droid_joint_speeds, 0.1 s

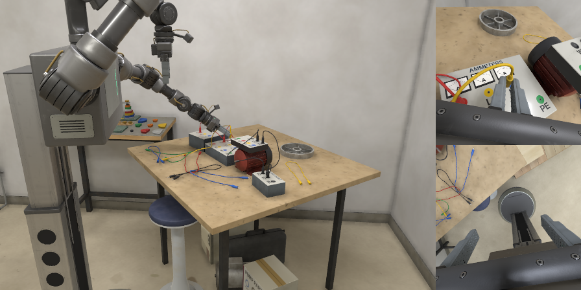R joints 139 -4 -87 109 -69 45 -147, 312 55 524, 0 0 -100, 0 -100 0, 110. L joints 51 71 -90 74 3 4 -95, 603 593 136, 81 -13 -57, -16 -99 0, 10. Torso joints 847. Base. Camera 367 -1183 709, 10 94 -34, 99 -10 0

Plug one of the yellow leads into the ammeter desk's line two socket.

[0.00, 0.00, 0.00, 0.00, 0.00, 0.00, 0.00, 0.00, -0.09, -0.11, 0.00, -0.42, 0.08, 0.29, -0.01, 1.00, 0.000, 0.000, 0.000, 0.00]
